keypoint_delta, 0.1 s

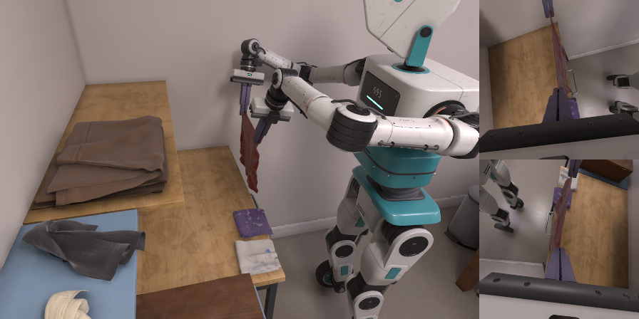R 29 537 1159, -9 91 -40, -95 -19 -23, 2. L 76 531 932, -24 93 28, 96 19 21, 2. Base. Camera 1575, 1 55 83, 100 -3 0

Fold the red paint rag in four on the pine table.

R515504511497498499506500500 L518506511502500501494498498 B500500500
